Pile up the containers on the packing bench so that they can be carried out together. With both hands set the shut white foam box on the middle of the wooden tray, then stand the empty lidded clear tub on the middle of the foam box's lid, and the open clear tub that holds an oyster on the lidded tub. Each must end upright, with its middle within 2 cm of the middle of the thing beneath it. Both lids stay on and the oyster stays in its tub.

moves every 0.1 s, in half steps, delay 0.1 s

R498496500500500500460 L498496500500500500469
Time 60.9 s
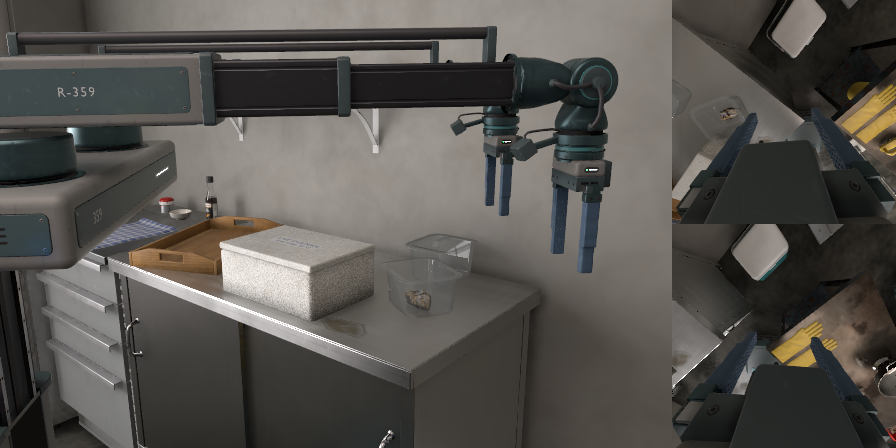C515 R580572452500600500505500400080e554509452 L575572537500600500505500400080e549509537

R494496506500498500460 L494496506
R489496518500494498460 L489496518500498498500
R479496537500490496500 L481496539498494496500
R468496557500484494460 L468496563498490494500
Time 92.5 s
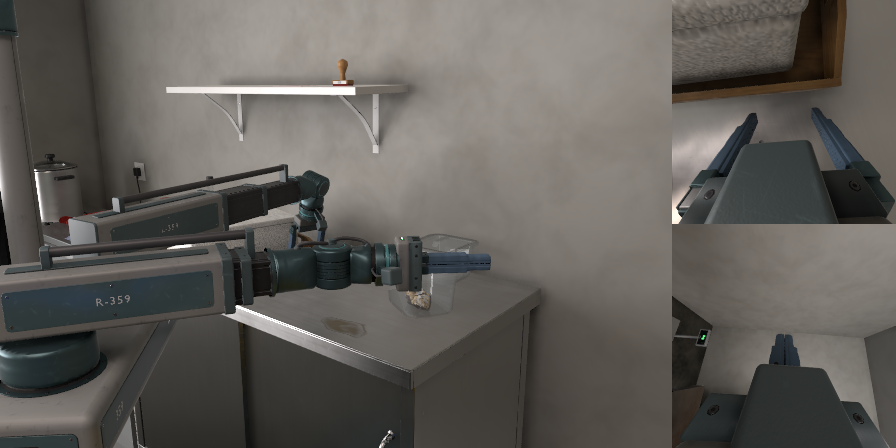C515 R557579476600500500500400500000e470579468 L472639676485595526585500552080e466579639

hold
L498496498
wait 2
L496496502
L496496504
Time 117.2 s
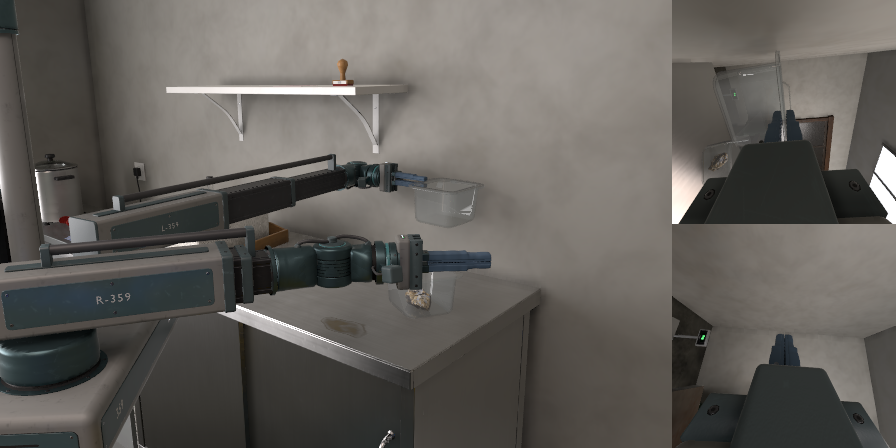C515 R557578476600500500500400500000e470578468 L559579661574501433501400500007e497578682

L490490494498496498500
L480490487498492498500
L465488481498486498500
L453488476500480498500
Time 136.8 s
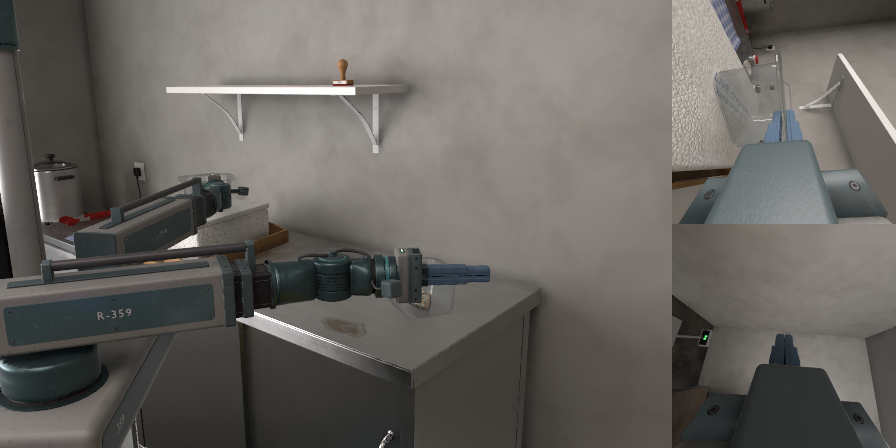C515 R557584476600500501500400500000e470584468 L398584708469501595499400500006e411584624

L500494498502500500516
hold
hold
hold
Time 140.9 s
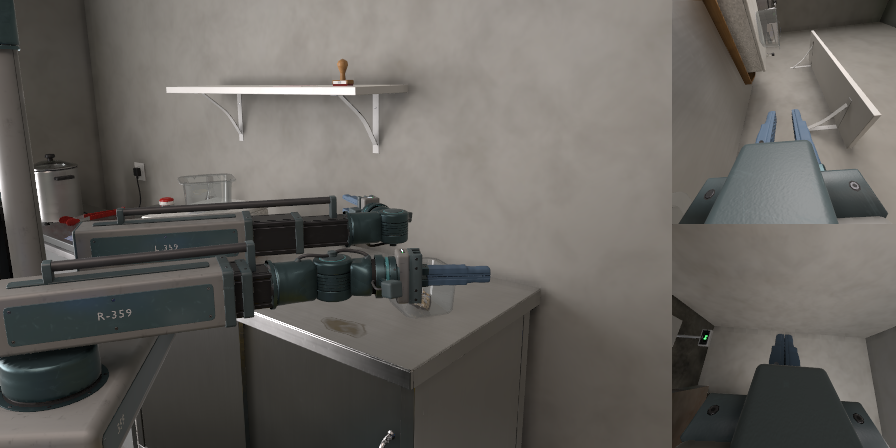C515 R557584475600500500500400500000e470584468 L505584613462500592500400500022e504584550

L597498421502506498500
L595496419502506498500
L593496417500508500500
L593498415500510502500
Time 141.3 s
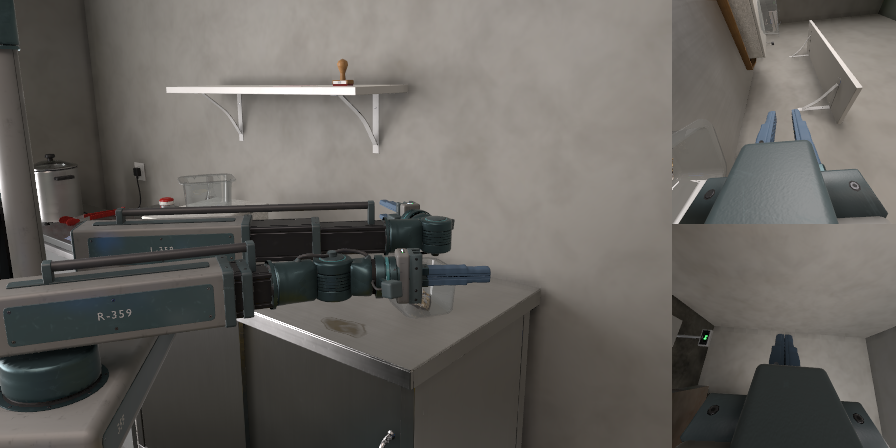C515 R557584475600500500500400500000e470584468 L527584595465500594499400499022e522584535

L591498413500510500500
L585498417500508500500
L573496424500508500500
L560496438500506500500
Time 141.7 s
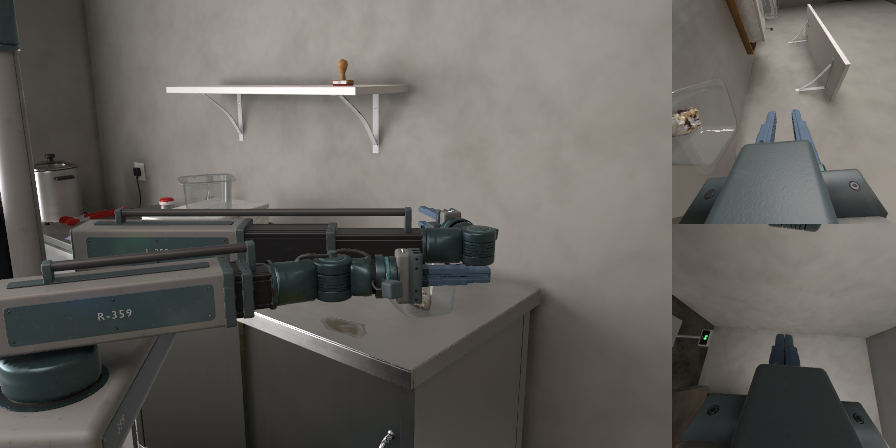C515 R557584475600500500500400500000e470584468 L547584575472500596500400500022e538584518

L539496457500504500500
L523498475500504500500
L506496488
L500496496
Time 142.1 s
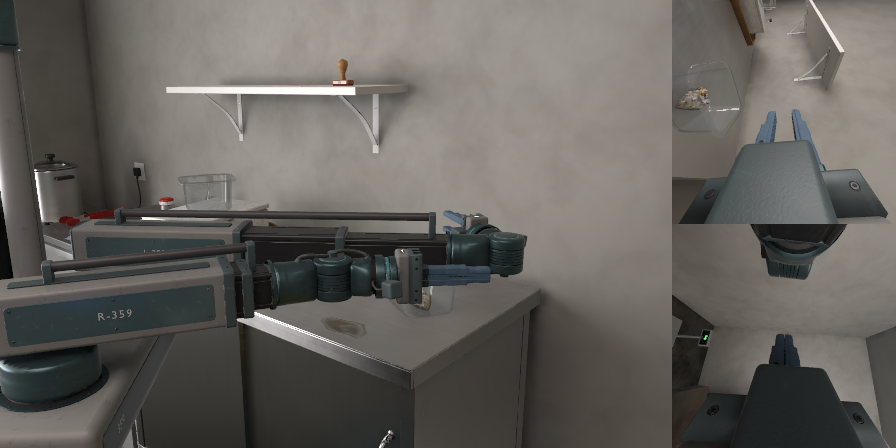C515 R557584475600500500500400500000e470584468 L557584565476500597500400500022e546584508

R498498500
hold
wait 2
R498500500 L498500500
R498510500e500514500 L498510500e502514500
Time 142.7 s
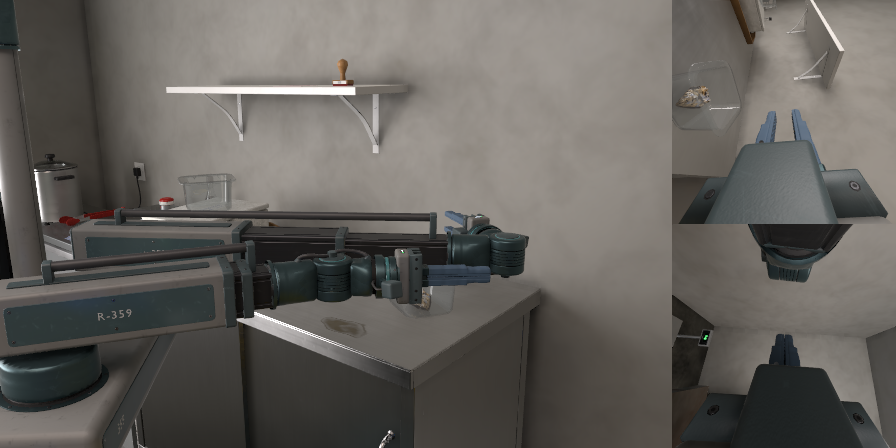C515 R557584475600500500500400500000e470584468 L557584564476500597500400500022e546584508

R498522500e500526500 L498522500e502526500
R498536500e500536500 L498534500e500536500
R498546500e500542500 L498546500e500542500
R498556500e500544500 L498556500e500544500
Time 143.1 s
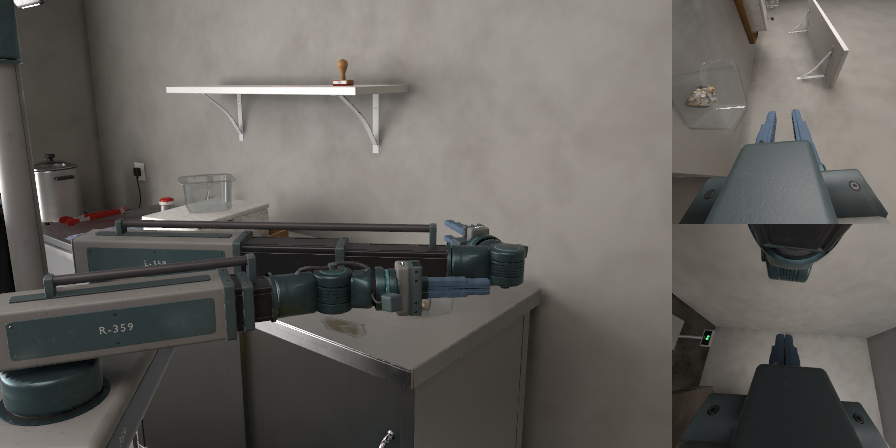C515 R557590475600500500500400500000e470589468 L557590564476500597500400500022e546589508

R498554500e500544500 L498552500e500544500
R498546500e500544500 L496546500e500544500
R498544500e500544500 L496544500504500500500e500544500
R496544500e500544500 L498544500e502544500
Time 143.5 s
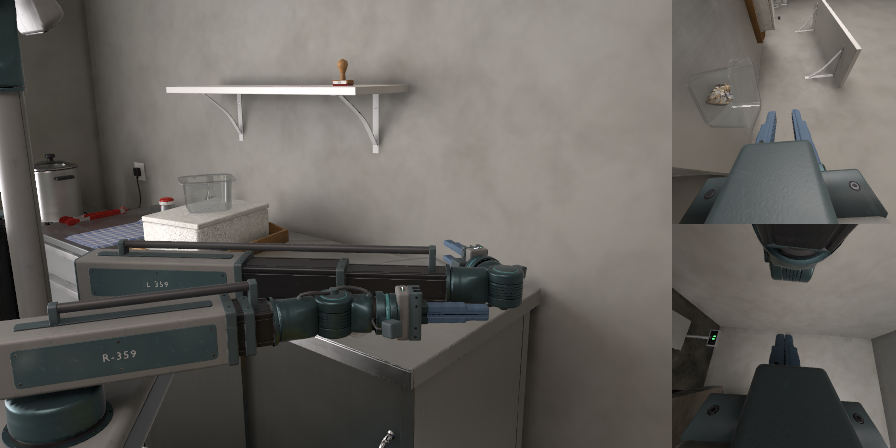C515 R557601475600501500501400500000e470599468 L557601564476501597500400501022e546599508

R498544500e500544500 L500544500e502544500
R498544500e500544500 L498544500e502544500
R498546500e500544500 L498546500e502544500
R498546500e500544500 L498546500e502544500
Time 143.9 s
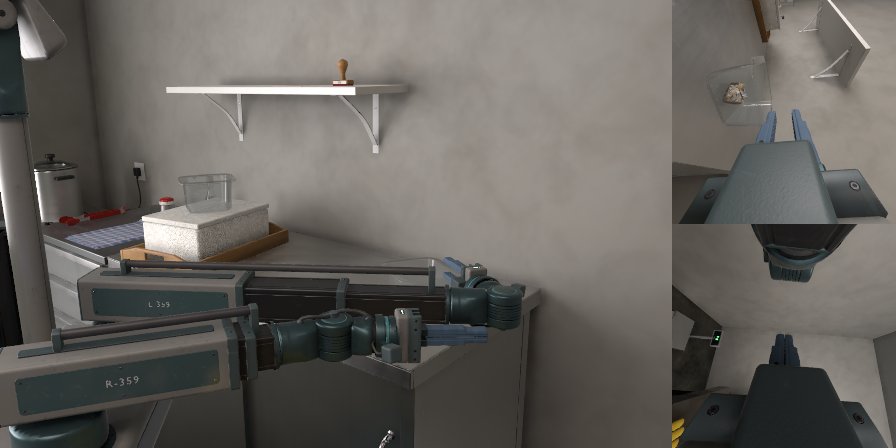C515 R557611475600501500501400500000e470609468 L557611564476501597499400501022e546609508

R498544500e500544500 L498544500e502544500
R498538500e500544500 L498536500e500544500
R498526500e500536500 L498524500e502536500
R498510500e500516500 L498510500e502516500
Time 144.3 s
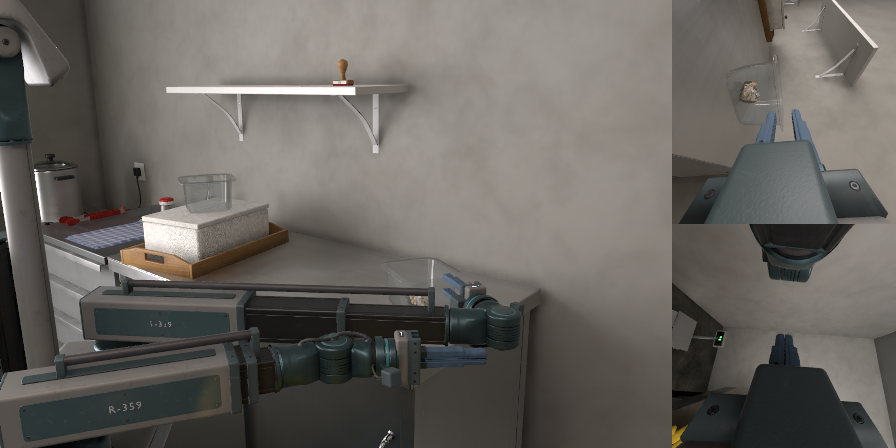C515 R557620475600500500500400500000e470619468 L557620564476500597500400500022e546619508

hold
hold
L496496506500498500500
L493496516500496500500
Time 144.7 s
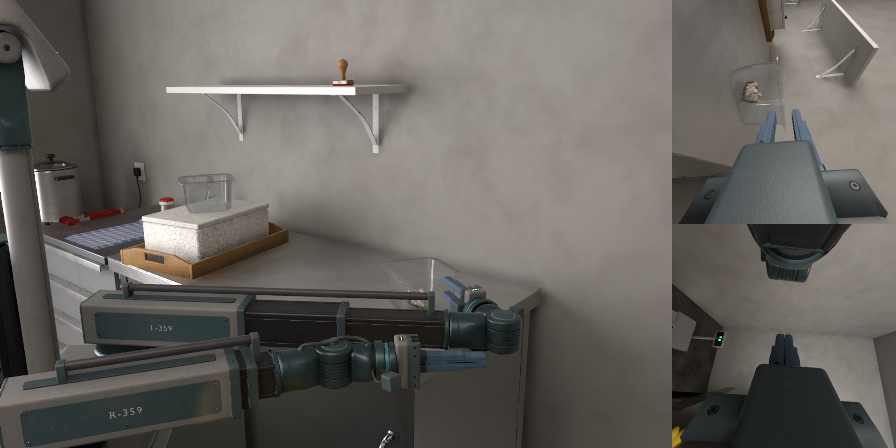C515 R557621475600500500500400500000e470621468 L557621564476499597500400499022e546621508

L491496530500494500500
L487498540500492500500
L485498544500494500500
L485496540
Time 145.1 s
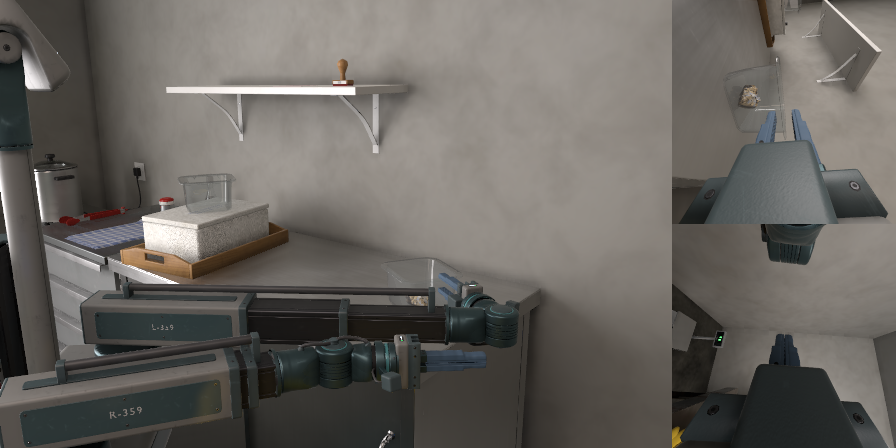C515 R557621475600500501500400500000e470621468 L555621572471499596500400499022e547621513

L487496532
L491496524
L493498516
L496498510
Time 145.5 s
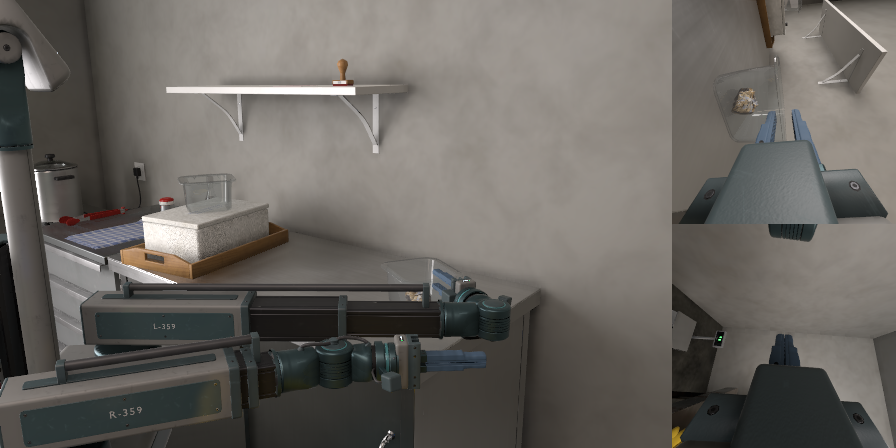C515 R557621475600500500500400500000e470621468 L553621578471499596500400499022e546621520

L496496506
hold
L498496500500498500478
hold
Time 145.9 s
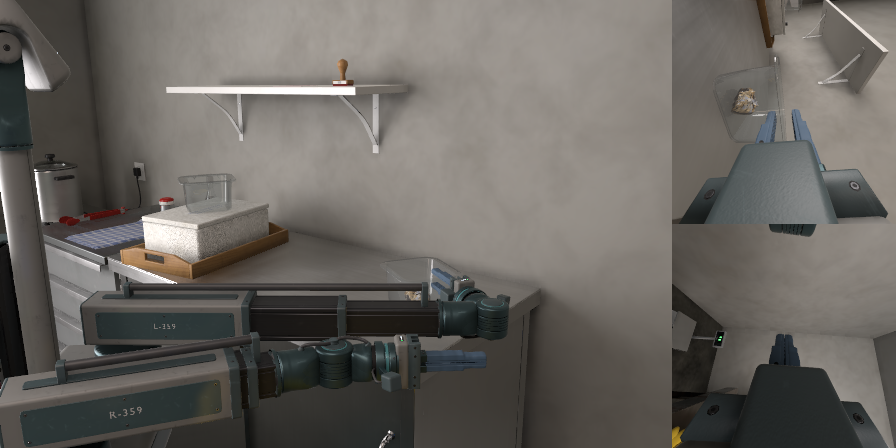C515 R557621475600500500500400500000e470621468 L553621579471499596500400499022e545621521

hold
hold
hold
L498496500
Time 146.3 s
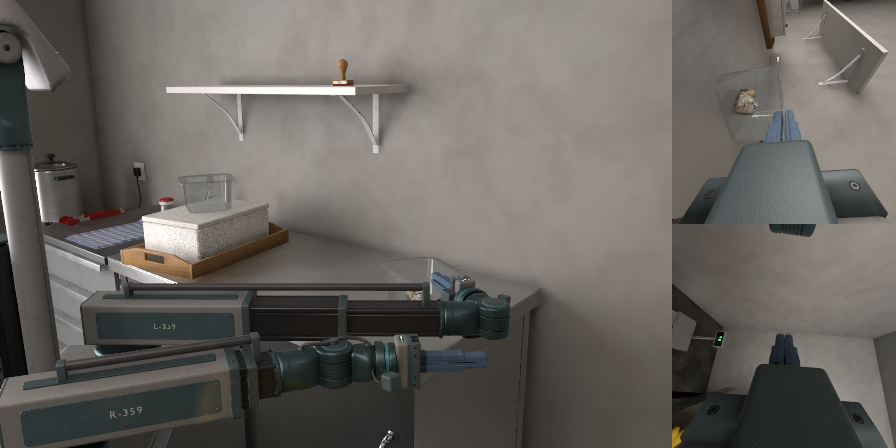C515 R557621476600500501500400500000e470621468 L553621579470500595500400500004e546621521

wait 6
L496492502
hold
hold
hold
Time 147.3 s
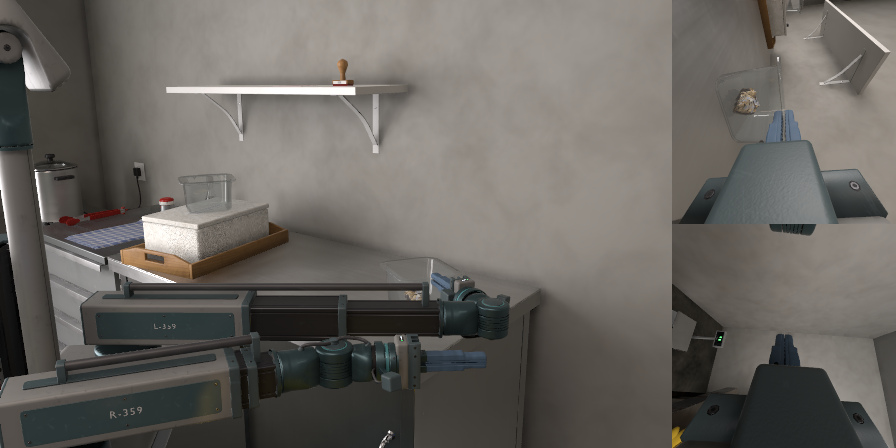C515 R557621476600500500500400500000e470621468 L553622579470500595500400500004e545621521

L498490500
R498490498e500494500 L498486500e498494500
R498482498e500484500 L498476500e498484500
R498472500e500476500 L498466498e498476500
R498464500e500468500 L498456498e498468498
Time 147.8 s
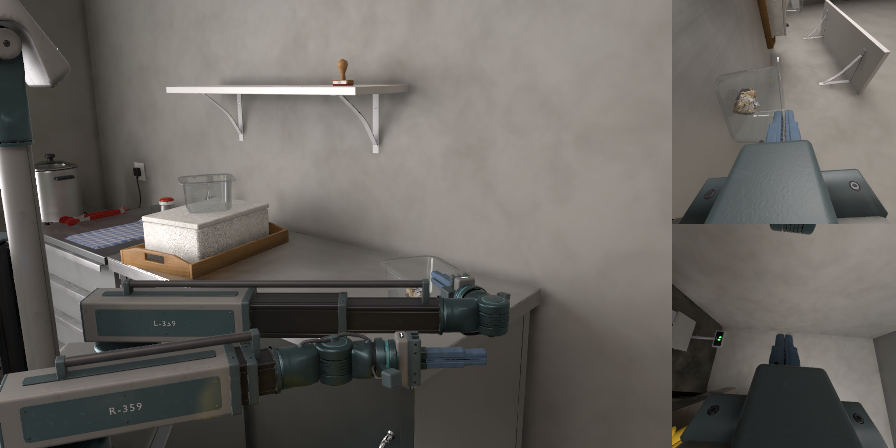C515 R557619475600500500500400500000e470619468 L553620579470501595500400500004e545619521

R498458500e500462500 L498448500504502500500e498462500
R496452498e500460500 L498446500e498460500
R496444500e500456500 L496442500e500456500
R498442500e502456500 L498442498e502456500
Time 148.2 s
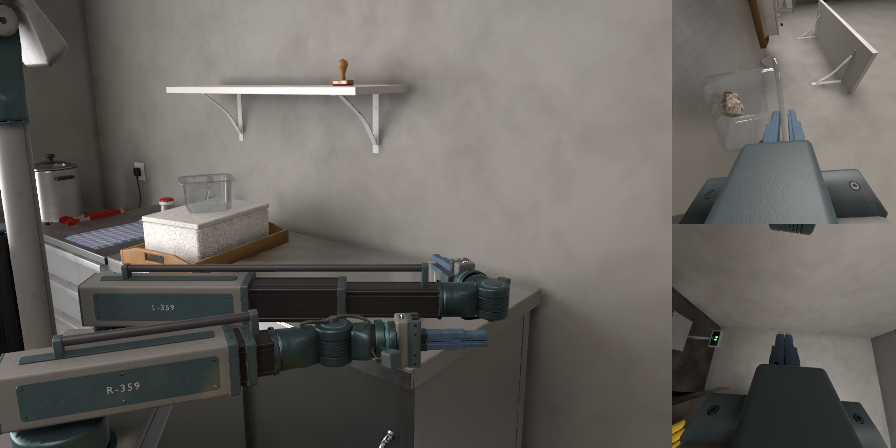C515 R557610475600499500499400500000e470611468 L553610579471499596500400499011e545611521

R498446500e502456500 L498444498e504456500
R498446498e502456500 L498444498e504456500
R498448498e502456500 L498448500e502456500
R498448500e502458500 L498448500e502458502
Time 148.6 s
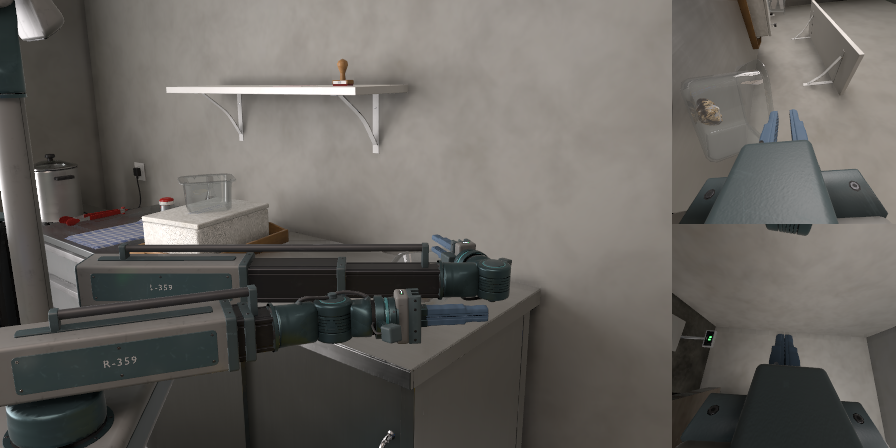C515 R557599475600498500498400500000e470601468 L553599579471497596500400497016e545601521

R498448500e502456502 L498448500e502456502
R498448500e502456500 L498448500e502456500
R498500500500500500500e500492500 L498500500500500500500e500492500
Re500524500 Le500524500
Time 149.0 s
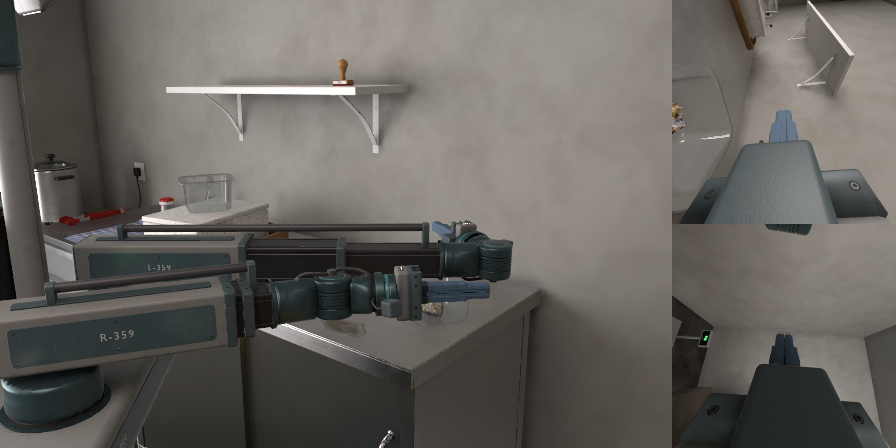C515 R557590475600498500498400500000e470591468 L553590579471498596500400498000e545591521

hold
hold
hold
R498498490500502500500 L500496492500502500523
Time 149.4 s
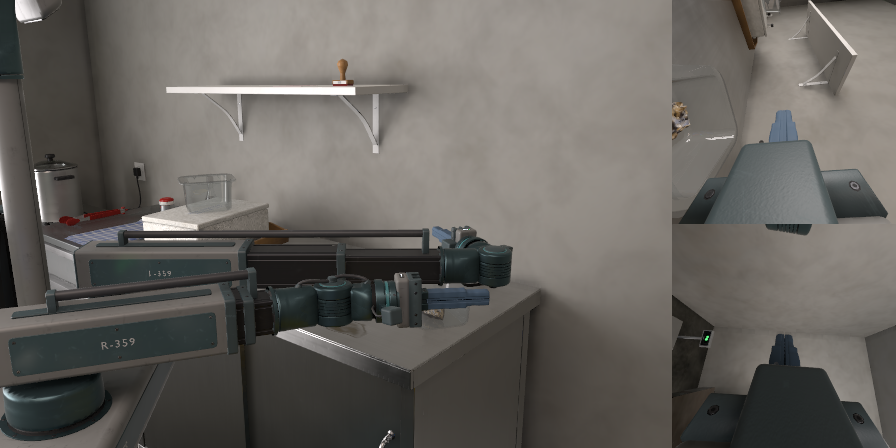C515 R557593475600498500498400500000e470594468 L553593579471497596500400497000e545594521

R501498478500506500500 L505498480
R501498460500514500500 L507498462500504500500
R500498444500520500500 L512500448498508500500
R498498432500522500500 L514502438498510498500
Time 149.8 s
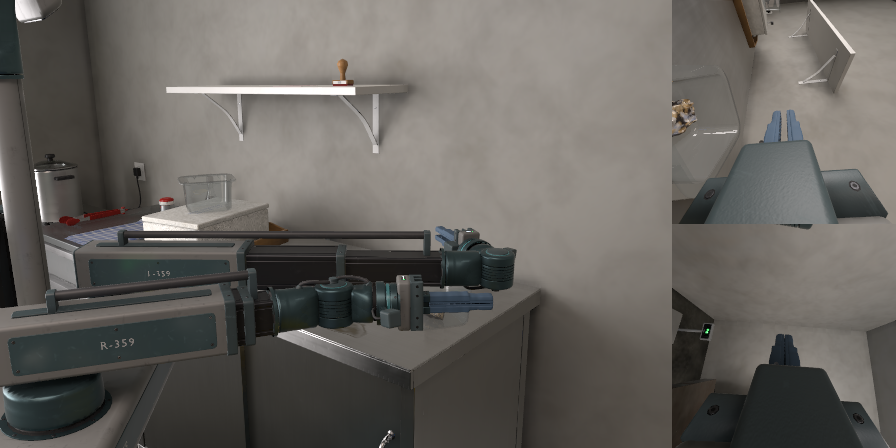C515 R558594469600498493498400500000e471594467 L554593573474498596500400498015e545594517

R498498426500524500500 L514500434498508498500
R496500424500526500500 L514500430498508500500
R492500426500526502500 L512500432498510500500
R488500432500524502500 L510500436498510500500
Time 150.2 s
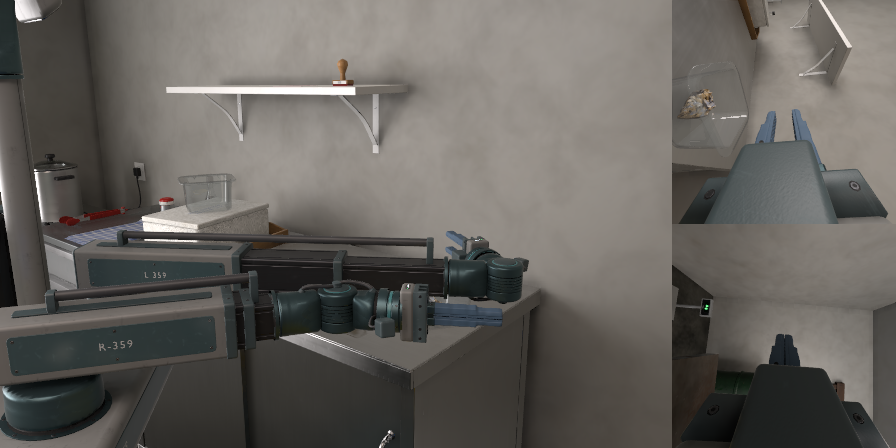C515 R557594453597499475499400500000e472594463 L558594559481499598500400499023e545594504

R488500440502520500500 L508500444498508500500
R491500456502514500500 L503498458
R493500474500510500500 L501498474500502500500
R496498490 L498498490500502500500
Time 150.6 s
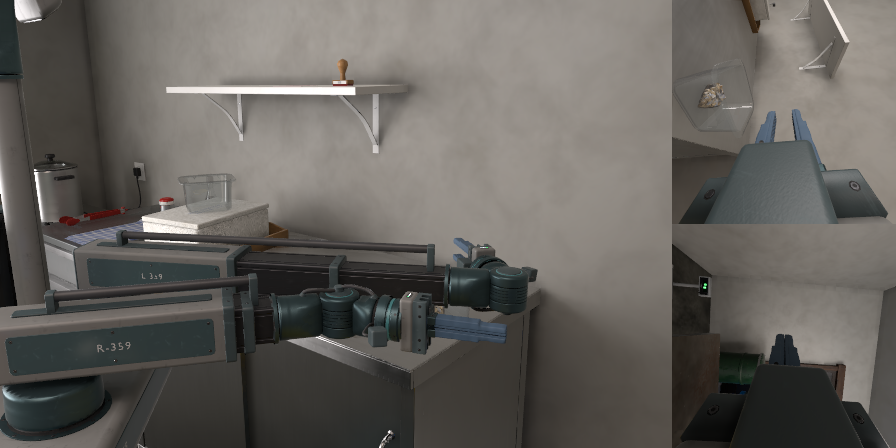C515 R555595441593500463500400500000e472594460 L559595548485500599500400500023e543594493

R498498498500502500500 L498498498
hold
hold
hold
hold
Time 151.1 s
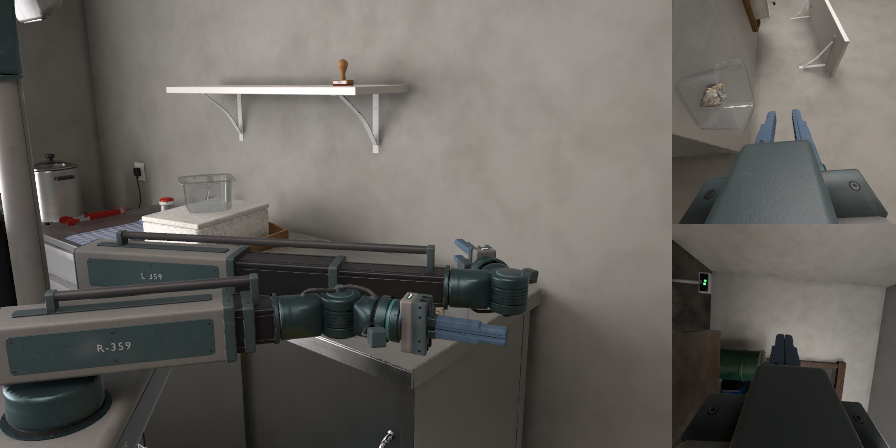C515 R555595440592500461500400500000e472594460 L559595547486500599500400500023e543594492

R498496502
R498496504 L498498502
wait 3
R498500500 L498502500
R498510500e500516500 L498512500e500516500
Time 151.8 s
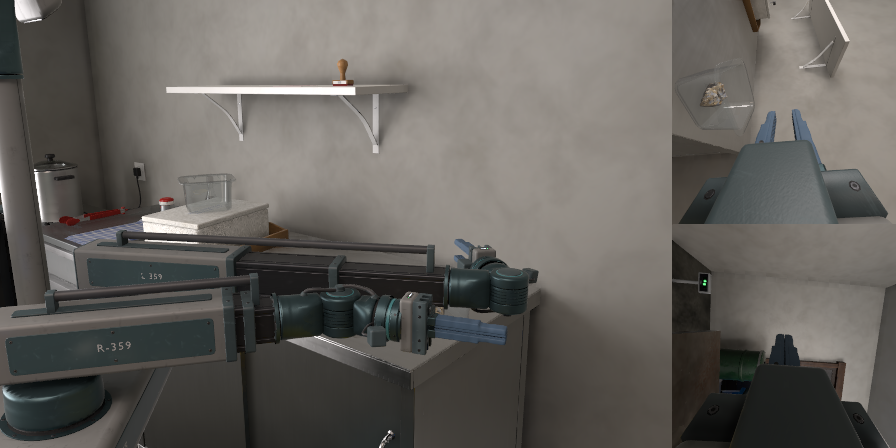C515 R555595441592500461500400500000e472594460 L559595547486500599500400500023e543594492

R498526500e500530500 L498526500e500530500
R498540500e500538500 L498540500e500538500
R498552500e500544500 L498552500e500544500
R498552500e500544500 L498554502e500544500
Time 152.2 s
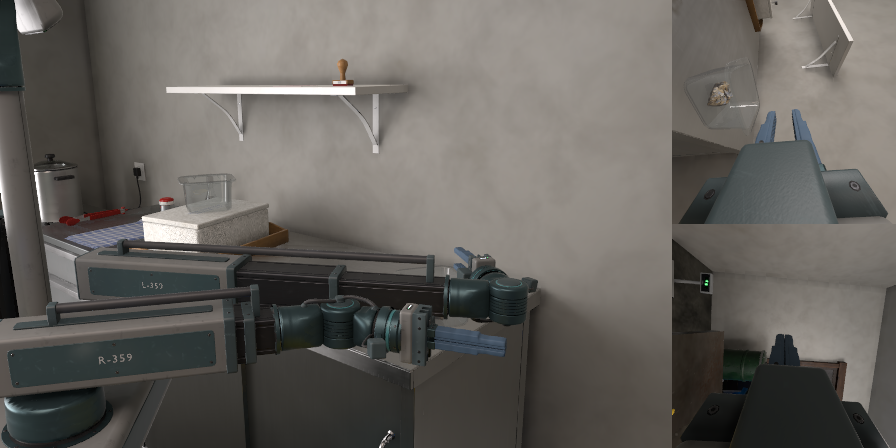C515 R555601441592500461500400500000e472600460 L559601547486500599500400500023e543600492

R496548500e500544500 L498550502e500544500
R498546500e500544500 L498548500e500544500
R498544500e500544500 L498544500504500500500e500544500
R498544500e500542500 L498544500e500542500
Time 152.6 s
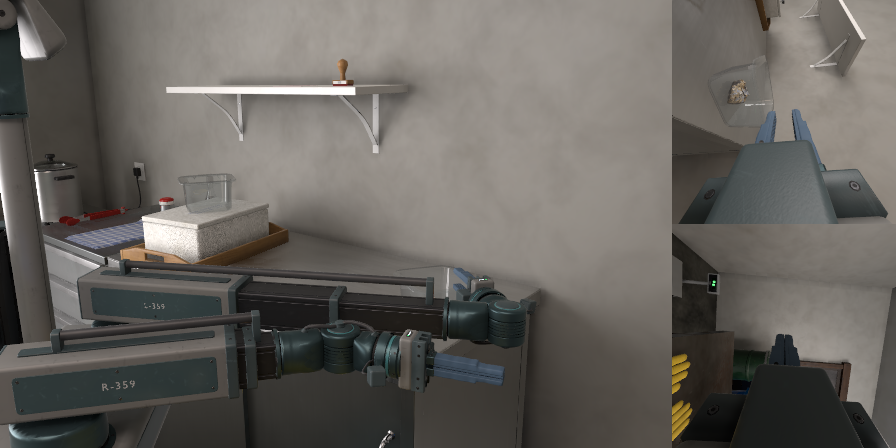C515 R555612441592502461501400499000e472610460 L559612547486502599500400502023e543610492

R498542500e500544500 L498542500e500544500
R498534500e500544500 L498534500e500544500
R498518500e500528500 L498518500e500528500
hold
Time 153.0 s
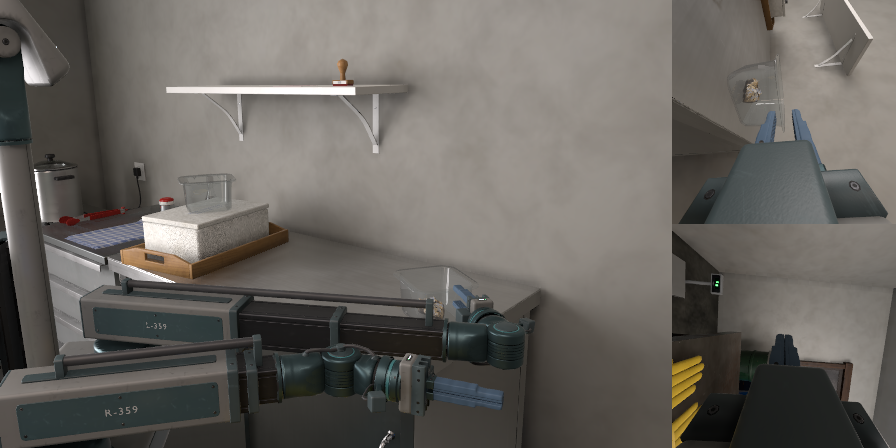C515 R555621441592500461500400500000e472620460 L559621547486501599500400501023e543620492

hold
hold
hold
L496498506
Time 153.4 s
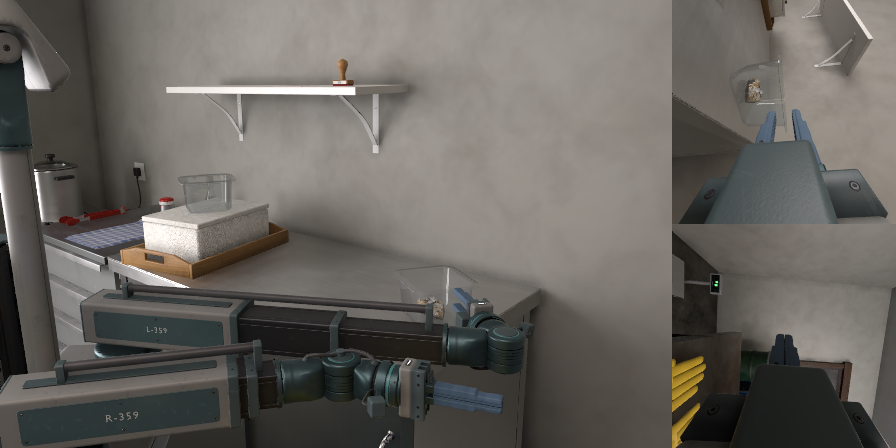C515 R555621441592500461500400500000e472621460 L559622547486500599500400500023e543621492

L494498514500498500500
L493498524500494500500
L493496530500494500500
L491496536500494500500
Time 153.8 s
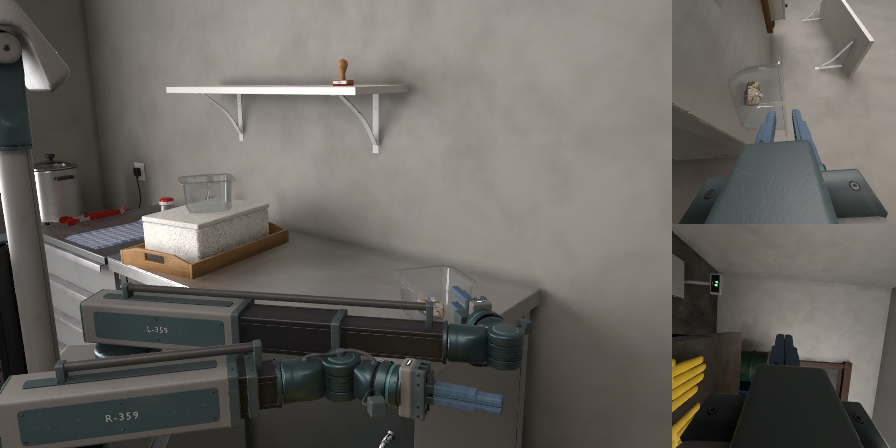C515 R555621441592500461500400500000e472621460 L559622551483500599500400500023e544621494

L491496538500494500500
L493498534500494500500
L495498528500494500500
L495496522
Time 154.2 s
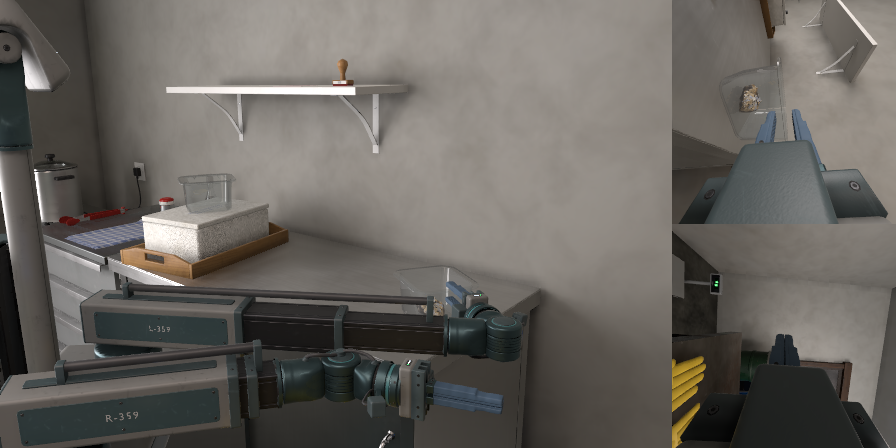C515 R555621441592500461500400500000e472621460 L557622558479500598500400500023e545621501

L497496516500498498500
L498496512500498498500
L498498508500498500500
hold
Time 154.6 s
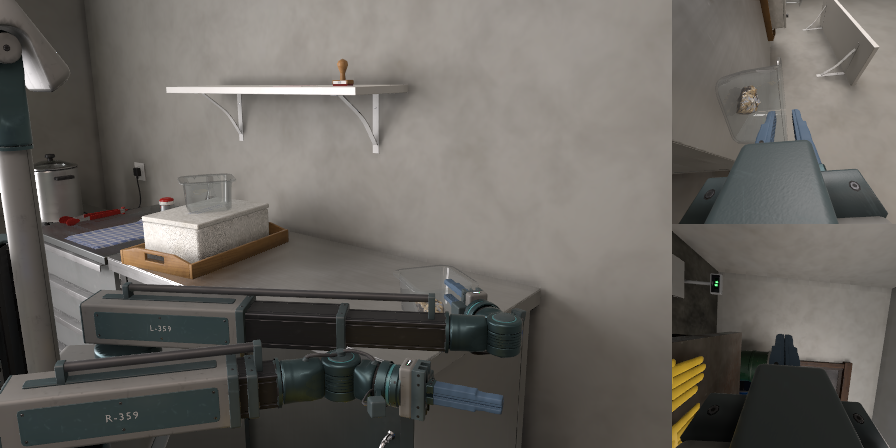C515 R555621441592500461500400500000e472621460 L557622562477500597499400500023e546621505

L498496502
L498496502500500500477
hold
hold
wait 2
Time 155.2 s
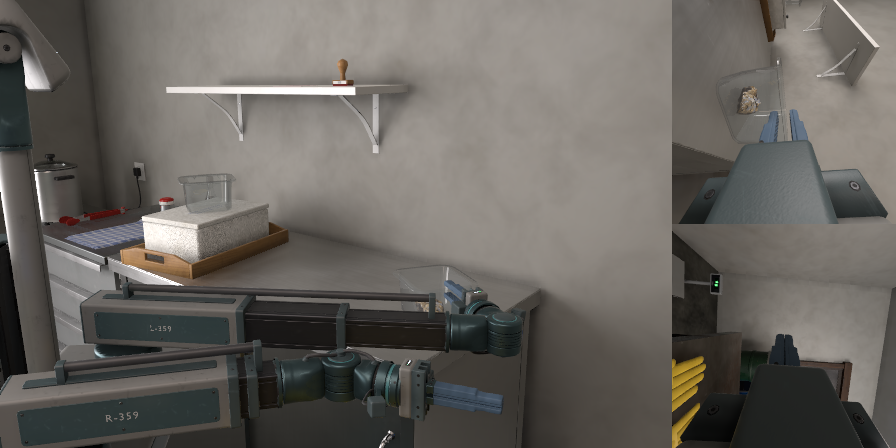C515 R555621441592500461500400500000e472621460 L557622562477500597500400500009e546621506

hold
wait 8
R498492500 L498490500
R498478500e500482500 L498478500e502482500
R498464500e500468500 L498462500e502468500
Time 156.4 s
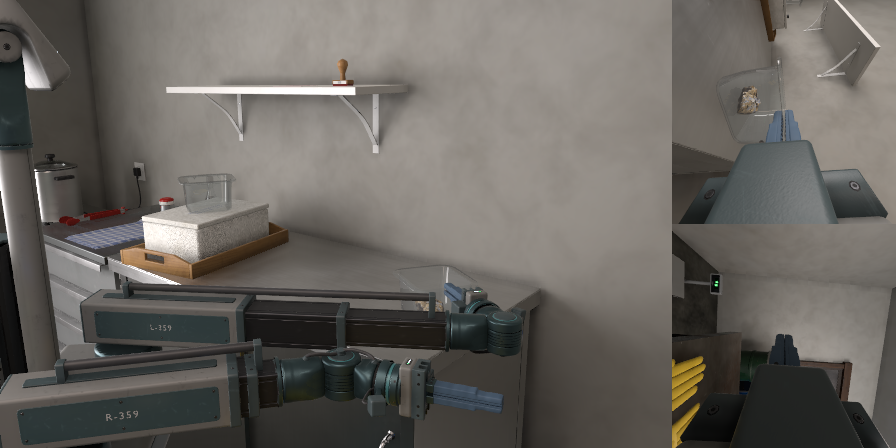C515 R555621441592500461500400500000e472621460 L557621562477501597500400501004e546621506

R496460500e500464500 L498452500e502464500
R496466500e500470500 L498456500e502470500
R498482500 L498474500506500500500
hold
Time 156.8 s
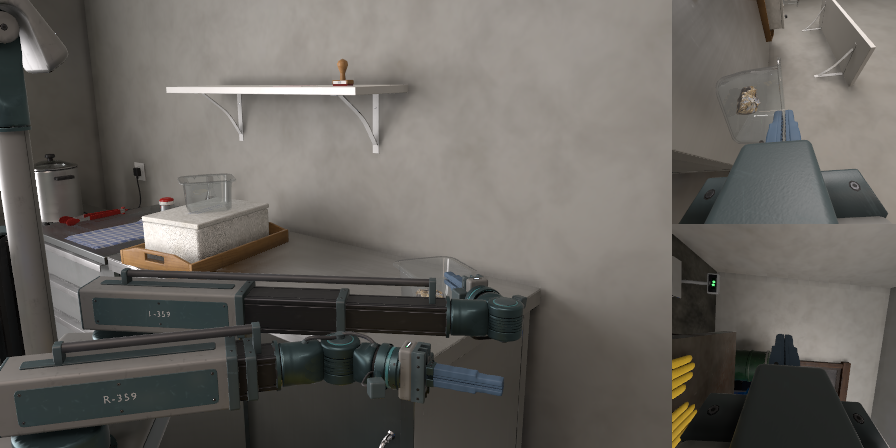C515 R555614441592500461500400500000e472614460 L557615562477502597499400502004e546614506

hold
hold
hold
R498494500 L496486500
R498488500e500492500 L496480500e500492500
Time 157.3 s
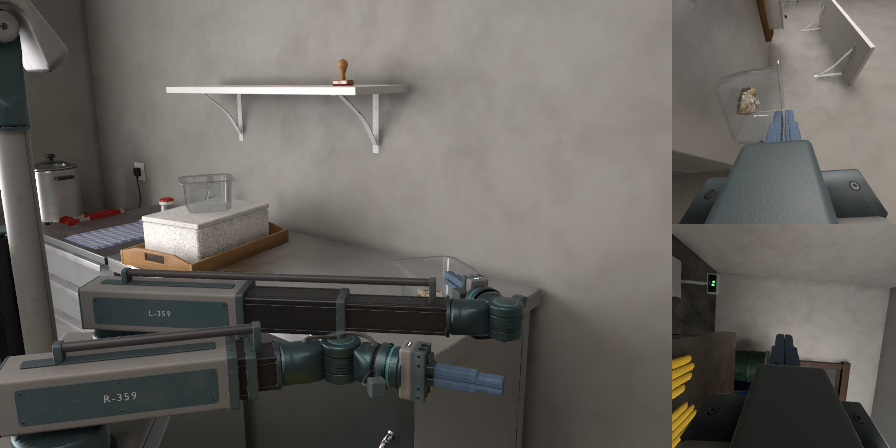C515 R555614441592500461500400500000e472613460 L557615562477501597499400501004e546613506

R498478500e500482500 L498472500e502482500
R496468500e500470500 L498464498504500502500e502470500
R496460500e500464500 L498454500e502464500
R498452500e502460500 L498446500e502460500
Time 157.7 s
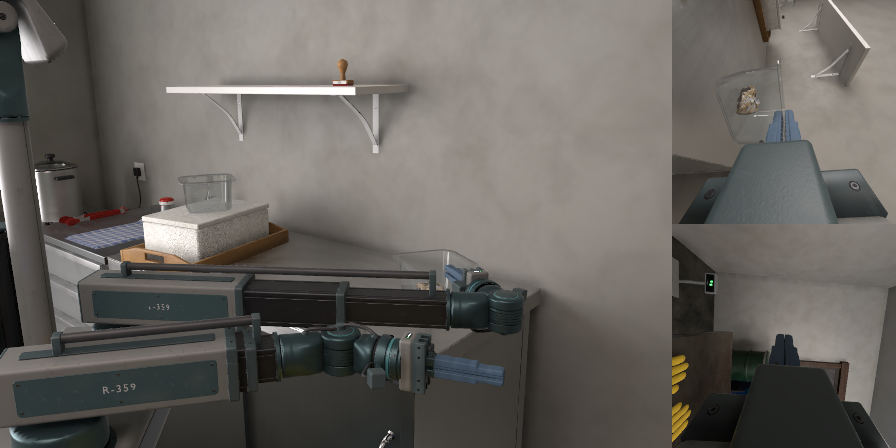C515 R555609441592500461500400500000e472610460 L557610562477501597500400501004e546610506

R498442500e502456500 L498438500e502456500
R498442500e502456500 L498436500e502456500
R498444500e502456500 L498440500e502456500
R498446500e502456500 L498442500e502456500
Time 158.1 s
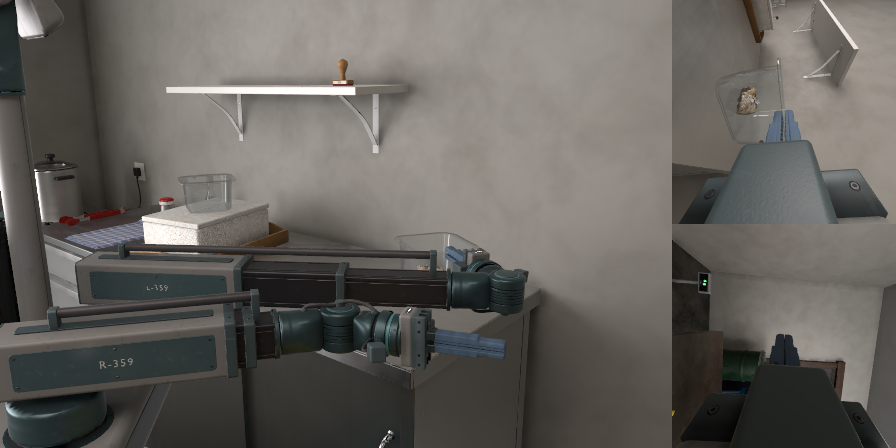C515 R555599441592499461499400500000e472601460 L557599562477499597500400499004e546601506

R498448500e502456500 L496444500e502456500
R498446500e500456500 L496440500e500456500
R498446500e500456500 L498440500e502456500
R496448500e500456500 L498442500e502456500
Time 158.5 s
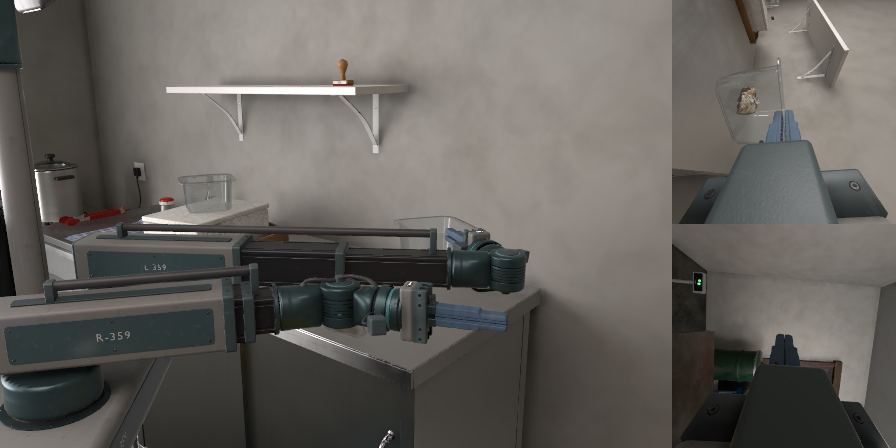C515 R555588441592498461498400500000e472590460 L557589562477499597500400499004e546590506

R496448500e500456500 L498444500e502456500
R498448500e502456500 L498444500e502456500
R498448500e502458500 L498444500e502458500
R498450500e502458500 L496444500e502458500
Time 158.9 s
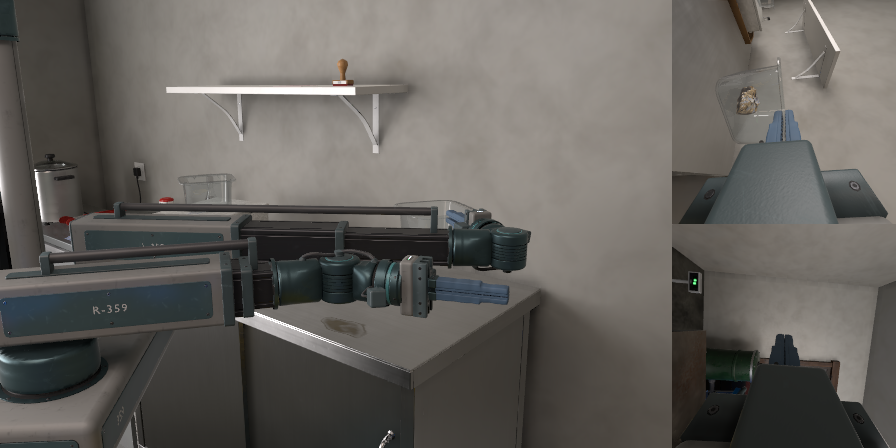C515 R555579441592498461498400500000e472580460 L557579562477499597500400499004e546580506

R496446498e500456500 L496442500e500456500
R496448500e500456500 L498442500e502456500
R498448500e502456500 L498442498e502456500
R498448500e502456500 L498444500e502456500
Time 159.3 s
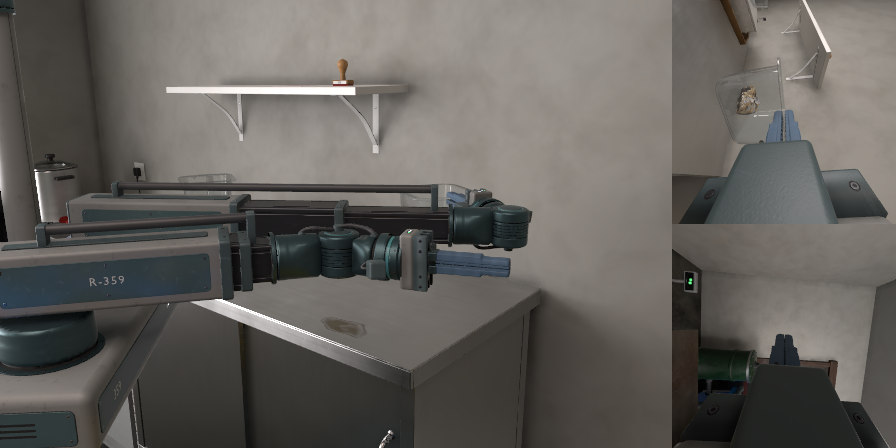C515 R555569441592499461499400500000e472570460 L557569562477499597500400499004e546570506

R498448500e502456500 L498444500e502456500
R498448500e502456500 L496442500e502456500
R498448500e502456500 L496442500e500456500
R496452498e500458500 L498446500e502458500
